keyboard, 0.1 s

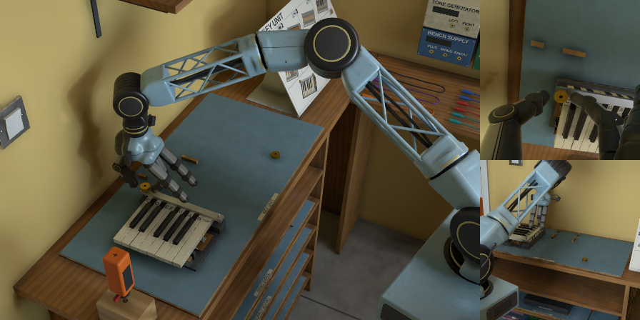R -249 1134 1180, 0 100 0, 95 0 -31, 34, tips 0 -30 176, 30 124 157, 0 28 178, -30 125 157. Camera 1223, 0 67 75, 100 0 0

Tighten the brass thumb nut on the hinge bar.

-
